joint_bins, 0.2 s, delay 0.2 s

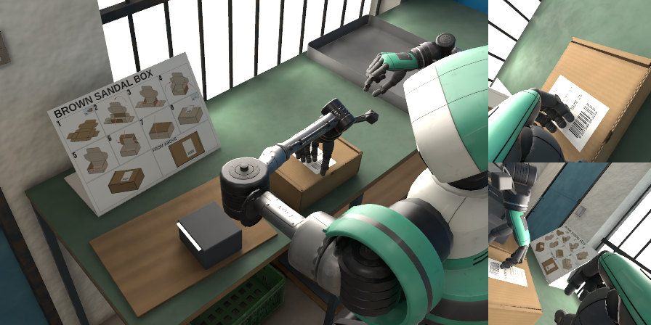R joints 4 70 10 88 138 -70 -75, 468 -376 1031, 28 50 -82, 40 72 57, 11, tips 15 28 124, 15 65 125, 7 44 74, -10 40 66, -22 39 60. L joints 87 5 -92 91 57 -79 65, 434 -137 922, -15 14 -98, -90 39 19, 51, tips 15 -14 124, 21 -80 125, 4 -80 125, -13 -80 121, -27 -82 109. Torso joints 277. Base. Camera -179 671 1867, 54 -48 -69, -66 -75 1

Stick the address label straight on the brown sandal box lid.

128 128 128 128 128 128 128 29 128 128 128 128 128 128 128 128 128 128 128 128 128 128 128 128 128 128 128 128 128 128 132 128 128 128 128 129 128 128 128 128 128 128 128 128 128 128 128 128 128 128
